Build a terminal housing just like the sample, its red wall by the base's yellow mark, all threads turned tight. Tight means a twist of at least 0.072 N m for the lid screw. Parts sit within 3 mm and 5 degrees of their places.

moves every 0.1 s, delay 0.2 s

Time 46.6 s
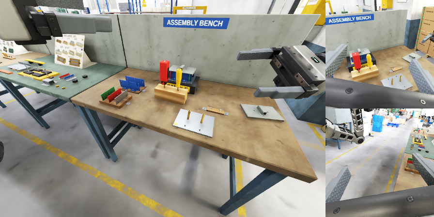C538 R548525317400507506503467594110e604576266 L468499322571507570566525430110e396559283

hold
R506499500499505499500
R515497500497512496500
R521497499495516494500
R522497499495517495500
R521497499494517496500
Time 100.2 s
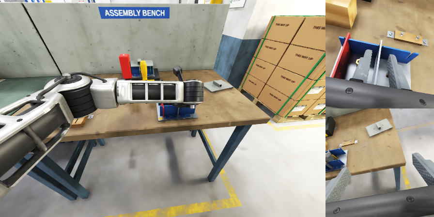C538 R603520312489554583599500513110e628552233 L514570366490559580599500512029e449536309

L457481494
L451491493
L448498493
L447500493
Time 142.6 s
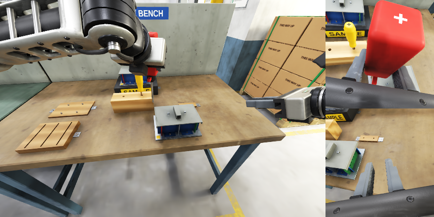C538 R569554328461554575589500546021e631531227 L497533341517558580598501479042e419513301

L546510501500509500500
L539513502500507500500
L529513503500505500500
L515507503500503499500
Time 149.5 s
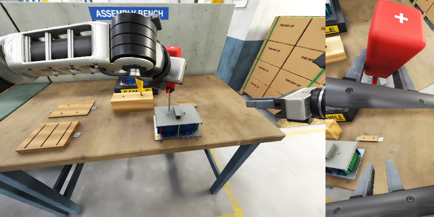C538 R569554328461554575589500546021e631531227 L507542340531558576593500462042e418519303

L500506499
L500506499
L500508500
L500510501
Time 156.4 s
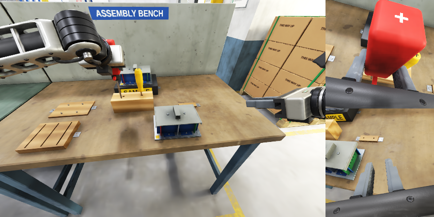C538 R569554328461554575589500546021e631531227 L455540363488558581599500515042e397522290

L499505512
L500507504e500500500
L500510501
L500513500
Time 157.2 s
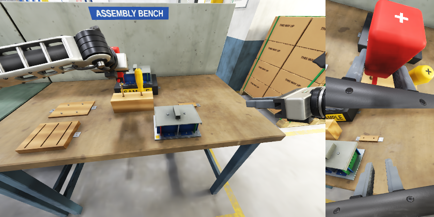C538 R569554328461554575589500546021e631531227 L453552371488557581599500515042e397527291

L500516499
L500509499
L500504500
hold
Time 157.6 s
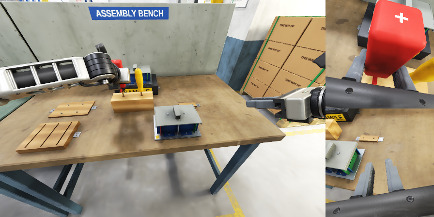C538 R569554328461554575589500546021e631531227 L453560371488557581599500515042e397531291

hold
L500501500500500500526
hold
hold
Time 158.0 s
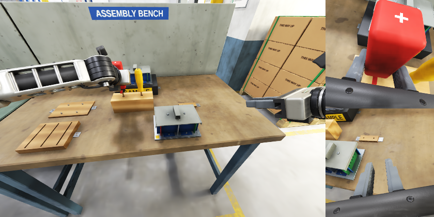C538 R569554328461554575589500546021e631531227 L453560371488557581599500515059e397531291

hold
L501500499
L501498493
L502495485
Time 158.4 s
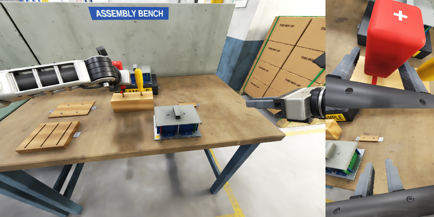C538 R569554328461554575589500546021e631531227 L454560371488557581599500515068e397531291

L503491476e495493495
L504488470e496490495
L505481467
L505476468
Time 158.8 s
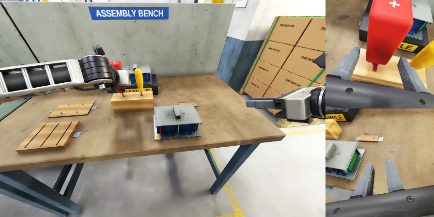C538 R569554328461554575589500546021e631531227 L455556361488557581599500515068e395528289

L504475474
L502478482
L501488491
L500496497
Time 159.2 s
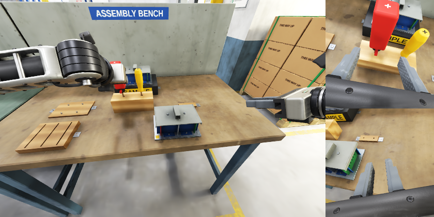C538 R569554328461554575589500546021e631531227 L457546349488557581599500515068e394524288

hold
hold
hold
hold
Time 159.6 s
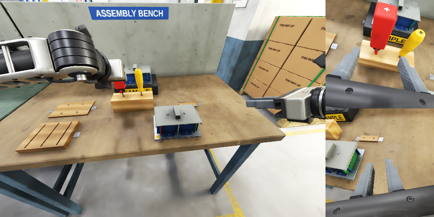C538 R569554328461554575589500546021e631531227 L457545349488557581599500515068e394523288

hold
hold
hold
hold
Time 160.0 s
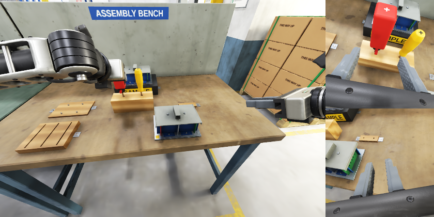C538 R569554328461554575589500546021e631531227 L457545349488557581599500515068e394523288

hold
hold
hold
hold
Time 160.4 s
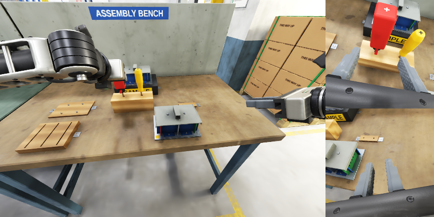C538 R569554328461554575589500546021e631531227 L457545349488557581599500515068e394523288

done
